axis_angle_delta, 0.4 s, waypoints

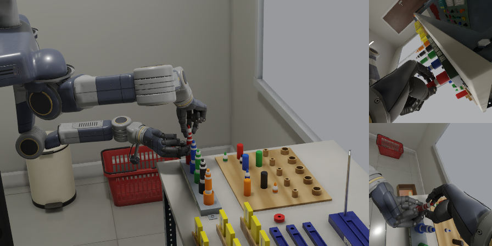R 504 -108 126, 0 -1 -100, 78 62 -1, 18, tips 15 31 124, 24 63 125, 5 63 125, -10 42 58, -22 42 52. L 501 -105 70, 93 -35 -5, 35 94 0, 12, tips 16 -32 124, 24 -59 126, 6 -59 125, -10 -42 56, -22 -42 51. Base. Camera -191 -1640 905, 37 83 -41, 91 -42 -4

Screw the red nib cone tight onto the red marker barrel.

right position: 0.2 -0.1 0.0; rotation: 0.01 0.00 1.00 29.0; gripper: 1.7; thumb: 0.0 0.0 0.0; index: 0.0 -0.2 0.0; middle: 0.0 0.0 0.0; ring: 0.0 0.0 0.0; little: 0.1 0.0 -0.1
left position: 0.0 0.0 0.0; gripper: 0.0; thumb: 0.2 -1.7 -0.5; index: -0.1 1.1 -0.4; middle: 0.0 0.8 -0.3; ring: 0.0 0.0 0.0; little: 0.1 0.1 0.1
base: 0.0 0.0 0.0
